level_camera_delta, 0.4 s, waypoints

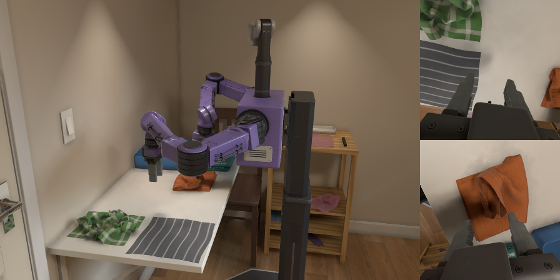R -43 614 1635, -13 99 3, -97 -14 21, 59. L -209 583 1364, 0 100 0, 21 0 98, 51. Base. Camera 1526, 0 31 95, 100 0 0

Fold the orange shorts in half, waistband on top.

R484523494498500491517 L500500500
